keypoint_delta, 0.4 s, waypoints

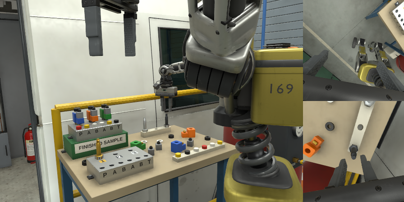R 75 264 1261, 0 100 0, -89 0 45, 32. L -66 -21 442, 0 100 0, 37 0 93, 110. Base. Camera 391, 0 17 99, 100 2 0

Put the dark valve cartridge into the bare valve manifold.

R499570500
